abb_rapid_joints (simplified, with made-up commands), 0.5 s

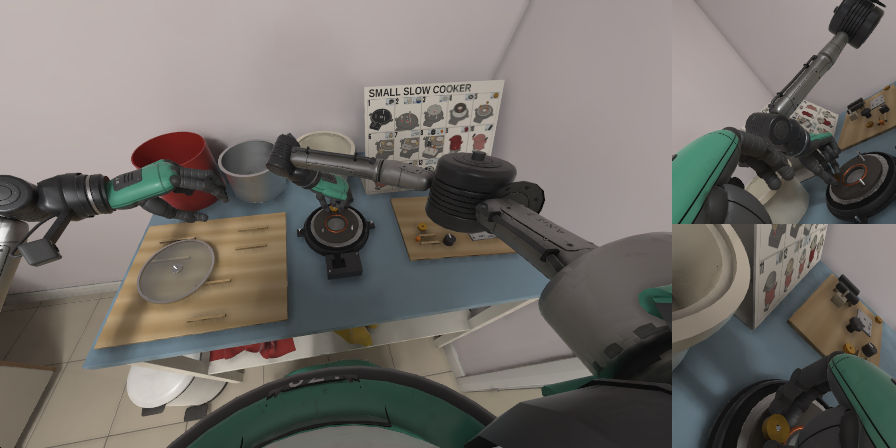R joints 74 8 -87 67 49 -113 140, 523 -76 51, 1 -1 -100, 10 -100 1, 20, tips 14 31 125, 24 65 126, 6 65 125, -10 42 56, -22 42 51. L joints 8 42 5 115 105 -70 -54, 426 175 197, 20 -55 -81, -27 77 -58, 46, tips 15 -16 125, 24 -77 125, 6 -77 125, -10 -40 66, -21 -39 60. Torso joints 314. Base. Head -9 48. Camera 102 -12 513, 61 -10 -79, -16 -99 1
T_ROB_R: MoveAbsJ [74.4,8.4,-86.5,66.8,48.9,-113.0,139.9], v10, fine, tool0;
T_ROB_R: g_MoveTo 19.6;
T_ROB_R: Set_thumb [13.9,30.6,124.6];
T_ROB_R: Set_index [23.8,65.5,126.0];
T_ROB_R: Set_middle [5.7,64.9,125.4];
T_ROB_R: Set_ring [-10.2,41.9,55.9];
T_ROB_R: Set_little [-22.3,41.5,51.0];
T_ROB_L: MoveAbsJ [7.6,41.7,5.3,114.5,104.5,-70.0,-53.8], v10, fine, tool0;
T_ROB_L: g_MoveTo 46.1;
T_ROB_L: Set_thumb [14.7,-16.2,124.6];
T_ROB_L: Set_index [23.6,-77.5,125.4];
T_ROB_L: Set_middle [5.9,-77.2,125.1];
T_ROB_L: Set_ring [-9.7,-40.2,66.0];
T_ROB_L: Set_little [-21.4,-39.4,59.5];
Set_torso [313.8];
Set_base [0.0,0.0,0.0];
Set_head [-9.0,48.5];

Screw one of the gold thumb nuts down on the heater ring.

T_ROB_R: MoveAbsJ [77.9,21.9,-94.2,89.5,41.5,-97.0,116.1], v200, fine, tool0;
T_ROB_R: g_MoveTo 29.8;
T_ROB_R: Set_thumb [14.4,25.3,124.6];
T_ROB_R: Set_index [24.0,69.9,125.9];
T_ROB_R: Set_middle [5.6,69.8,125.5];
T_ROB_R: Set_ring [-10.1,40.5,60.4];
T_ROB_R: Set_little [-21.9,41.1,54.0];
T_ROB_L: Set_thumb [15.0,-16.0,124.6];
T_ROB_L: Set_index [23.6,-76.7,125.4];
T_ROB_L: Set_middle [5.9,-76.4,125.1];
T_ROB_L: Set_ring [-9.7,-40.2,65.7];
T_ROB_L: Set_little [-21.2,-39.5,59.6];
Set_base [0.2,0.0,0.0];
